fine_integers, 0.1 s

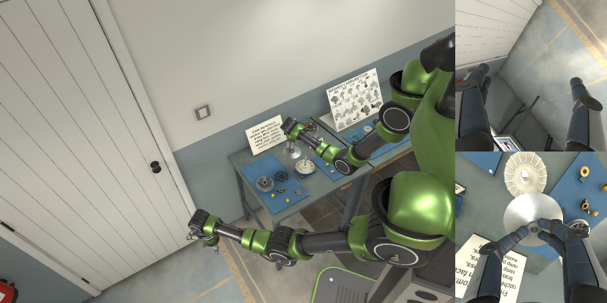R 524 -496 1003, 0 4 -100, -4 100 4, 14, tips 0 -13 145, 12 19 146, -12 17 147. L 726 220 1019, 48 0 -88, -88 0 -48, 126, tips 0 75 145, 12 -74 147, -12 -74 147. Base. Camera 211 614 2184, 40 -58 -71, -89 -43 -15
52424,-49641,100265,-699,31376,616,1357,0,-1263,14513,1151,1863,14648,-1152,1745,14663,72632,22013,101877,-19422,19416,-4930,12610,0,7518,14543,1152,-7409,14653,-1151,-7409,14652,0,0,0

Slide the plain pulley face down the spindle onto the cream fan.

51330,-49733,100361,-697,31426,621,0,0,206,13839,1151,635,14219,-1152,512,14227,72692,22017,101837,-19413,19409,-4927,12610,0,7518,14543,1152,-7410,14652,-1152,-7409,14653,3,-4,2
